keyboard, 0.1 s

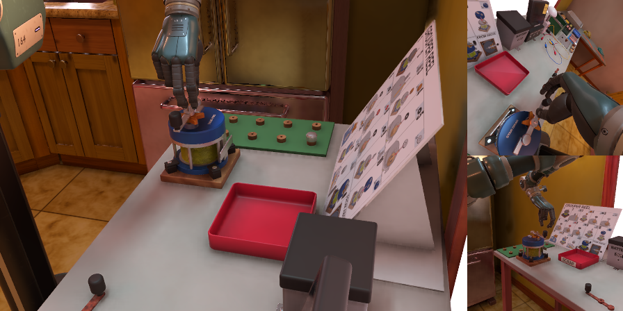R -98 353 792, 0 100 0, -14 0 -99, 31, tips 15 22 125, 24 69 126, 6 69 126, -10 42 58, -22 40 53. Base. Camera 554, -3 52 85, 100 6 0

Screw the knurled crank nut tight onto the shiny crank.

> d20 f8 w11 q4 z4
